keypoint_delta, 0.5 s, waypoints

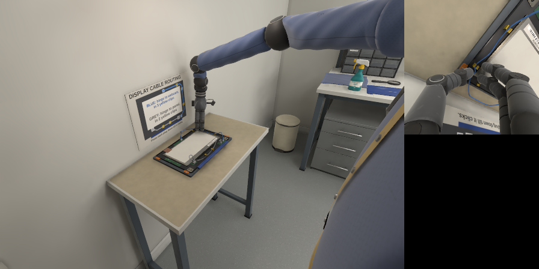R -44 611 1091, -7 99 -13, -2 -14 -99, 12, tips 0 -7 174, 15 31 178, -15 24 178. Base. Camera 1468, -3 52 85, 100 5 0

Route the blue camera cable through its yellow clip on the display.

R503498504500500505499498496t500496501i500500500m500500500 B500500500
